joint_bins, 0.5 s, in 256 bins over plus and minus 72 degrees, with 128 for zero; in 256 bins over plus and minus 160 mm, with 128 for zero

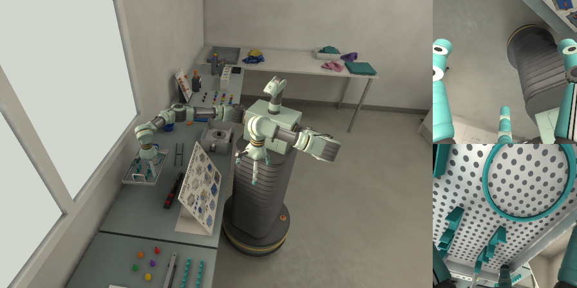R joints 100 48 -94 59 -126 119 32, 584 -451 167, 0 1 -100, -47 88 1, 142, tips 0 -102 132, 95 54 130, -93 54 132. L joints 122 25 -89 94 -105 127 -62, 442 90 343, 0 0 -100, 0 -100 0, 142, tips 0 82 147, 71 -41 147, -71 -41 147. Torso joints 325. Base. Camera 1226 395 1143, -65 -43 -63, -56 83 2

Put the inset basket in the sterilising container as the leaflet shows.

128 128 128 128 128 128 128 255 128 128 127 128 128 128 128 128 128 128 128 128 128 128 128 128 255 128 128 128 128 128 128 128 128 128 128 114 120 127
